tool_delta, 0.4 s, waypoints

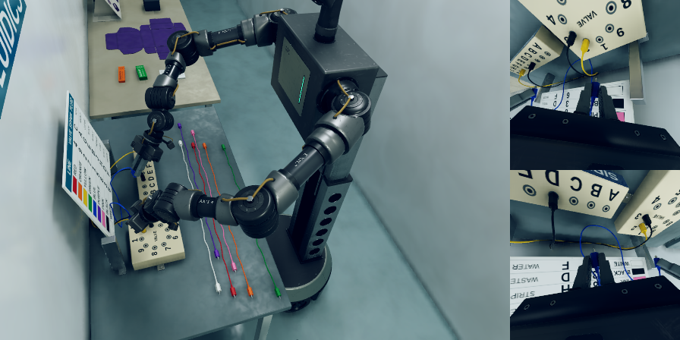R -357 981 882, -43 77 -47, 74 0 -68, 14. L -318 981 672, -57 77 29, -45 0 -89, 14. Base. Camera 1155, 5 73 68, 100 -8 0

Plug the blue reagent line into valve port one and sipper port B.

R560511544500483499486 L552493549500483500486 B500500500
